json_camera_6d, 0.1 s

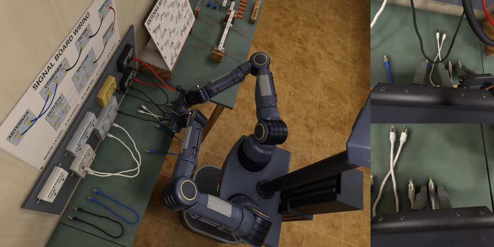R -69 -101 1325, -67 16 73, 26 -87 43, 22. L -88 -20 1142, -59 -2 81, 40 -88 27, 24. Base. Camera 1985, 15 -40 -91
{"right": {"position": [-0.069, -0.101, 1.325], "rotation": [-0.700, -0.473, -0.535, 0.258, -0.866, 0.428], "gripper": 0.022}, "left": {"position": [-0.088, -0.020, 1.142], "rotation": [-0.702, -0.481, -0.526, 0.402, -0.877, 0.265], "gripper": 0.024}, "base": [0.000, 0.000, 0.000]}

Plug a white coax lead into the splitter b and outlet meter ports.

{"right": {"position": [-0.069, -0.101, 1.324], "rotation": [-0.700, -0.472, -0.536, 0.258, -0.867, 0.427], "gripper": 0.000}, "left": {"position": [-0.087, -0.019, 1.142], "rotation": [-0.702, -0.480, -0.526, 0.402, -0.877, 0.264], "gripper": 0.021}, "base": [0.000, 0.000, 0.000]}
